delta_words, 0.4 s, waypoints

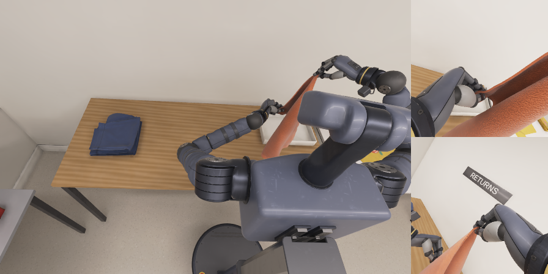R 470 480 680, -38 79 48, -49 -61 62, 0, tips 14 45 124, 22 53 127, 3 45 123, -13 47 121, -28 49 109. L 420 719 726, 93 33 16, 17 0 -99, 0, tips 14 -38 125, 21 -52 126, 2 -50 125, -12 -47 121, -28 -49 109. Base. Camera 1152, 5 80 60, 100 -7 0

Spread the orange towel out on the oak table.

R left 12 up 1 near 6 tipaway 1 ccw 3 tipright 1t506536479i496474487m502495496r500500500l500500500 L left 19 up 8 away 4 tipaway 1 cw 2 tipleft 3 open 1t507460478i497526488m503510494r500500500l500500500
